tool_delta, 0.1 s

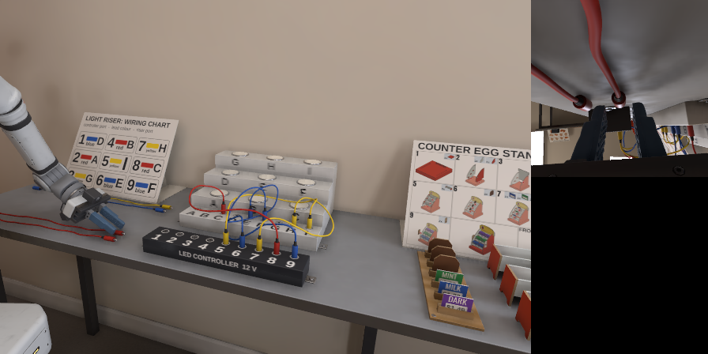R -389 402 835, 82 53 -23, 27 -1 96, 25. Base. Camera 427, 1 29 96, 100 -3 0

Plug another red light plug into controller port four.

R509500507500500500500 B500500500
